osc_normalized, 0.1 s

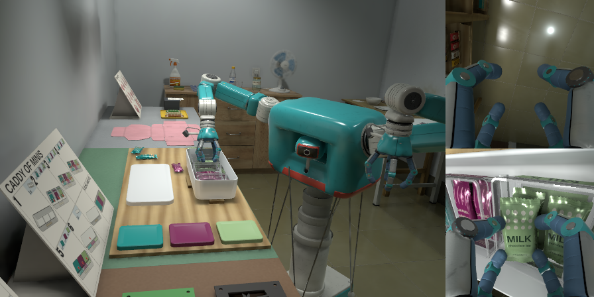R 409 -243 848, 20 38 -90, -92 -24 -31, 47, tips 0 -30 123, 31 0 123, 0 30 123, -31 0 123. L 335 443 990, 0 0 -100, -85 -52 0, 57, tips 0 35 123, 35 0 123, 0 -35 123, -35 0 123. Base. Camera 1209 865 1323, -59 -75 -30, -80 60 5

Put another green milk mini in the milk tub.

[-0.002, 0.001, -0.005, 0.000, 0.000, 0.000, 0.49, 0.000, 0.000, 0.000, 0.000, 0.000, 0.000, 0.000, 0.000, 0.000, 0.000, 0.000, 0.000, 0.000, 0.000, 0.000, 0.000, 0.000, 0.000, 0.10, 0.000, 0.000, 0.000, 0.000, 0.000, 0.000, 0.000, 0.000, 0.000, 0.000, 0.000, 0.000, 0.000, 0.000, 0.000]
